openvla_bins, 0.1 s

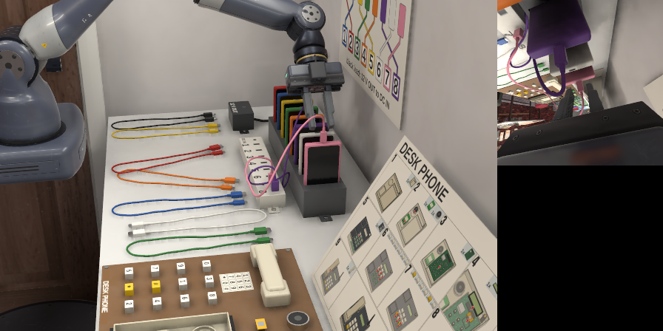R 145 -86 1409, 12 95 -28, 99 -9 13, 26. Base. Camera 1535, -1 -90 -44

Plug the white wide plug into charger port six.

125 111 132 130 130 125 61 128 128 128
